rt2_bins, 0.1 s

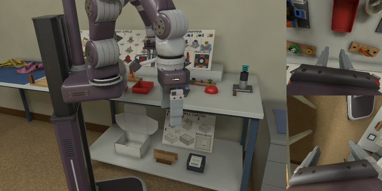R 238 -500 280, 0 0 -100, 0 100 0, 94. L 360 462 185, 0 0 -100, -84 55 0, 36. Base. Camera 103 -1018 557, 11 91 -39, 99 -14 -5

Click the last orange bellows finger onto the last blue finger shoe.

0 128 128 128 128 128 128 0 112 143 125 127 128 127 158 128 128 128
